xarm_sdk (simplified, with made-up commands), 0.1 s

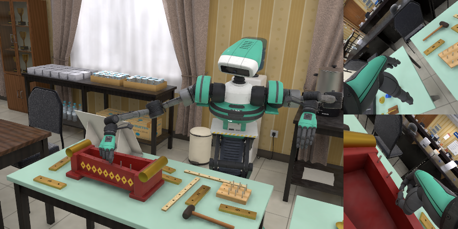R 543 -597 140, 9 3 -100, 98 19 10, 0, tips 17 36 105, 19 53 108, 6 45 64, -10 42 57, -22 41 52. L 437 301 320, 0 0 -100, -97 24 0, 96, tips 15 12 123, 21 -106 124, 4 -106 125, -13 -107 122, -28 -104 102. Base. Camera 1902 -36 867, -94 -18 -30, -20 98 4
right.set_servo_cartesian([543.3, -597.4, 139.6, 174.5, -0.9, 100.9])
right.set_gripper_position(0)
right.move_thumb(17.5, 36.4, 105.4)
right.move_index(19.2, 53.2, 107.7)
right.move_middle(6.1, 44.8, 64.2)
right.move_ring(-9.7, 42.2, 57.3)
right.move_little(-21.7, 40.9, 52.0)
left.set_servo_cartesian([436.8, 300.5, 320.3, 179.8, 0.2, -104.1])
left.set_gripper_position(850)
left.move_thumb(15.1, 12.0, 123.1)
left.move_index(21.1, -105.7, 124.2)
left.move_middle(4.0, -106.2, 125.3)
left.move_ring(-12.5, -106.9, 121.5)
left.move_little(-28.1, -104.4, 102.2)
base.move(0.0, 0.0, 0.0)

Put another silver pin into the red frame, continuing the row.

right.set_servo_cartesian([543.4, -597.4, 139.2, 174.6, -0.9, 101.4])
right.set_gripper_position(1)
right.move_thumb(17.5, 35.5, 105.4)
right.move_index(19.2, 54.2, 107.6)
right.move_middle(6.0, 44.3, 65.0)
right.move_ring(-9.8, 42.4, 57.2)
right.move_little(-21.2, 40.6, 52.5)
left.set_servo_cartesian([436.9, 300.5, 320.3, 179.8, 0.2, -104.1])
base.move(0.1, 0.1, 0.0)
